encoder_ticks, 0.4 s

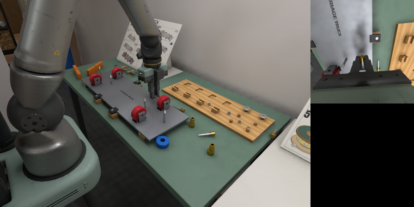R joints 17 19 31 124 -23 43 -61, 438 48 34, 0 -10 -99, 100 2 0, 14. Torso joints 475. Base. Camera 27 -465 423, 53 65 -55, 78 -62 1
2245,2266,2404,3458,1783,2538,1357,14,475,0,0,2048

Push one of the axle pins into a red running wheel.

2277,2260,2397,3465,1787,2531,1316,8,475,0,0,2048
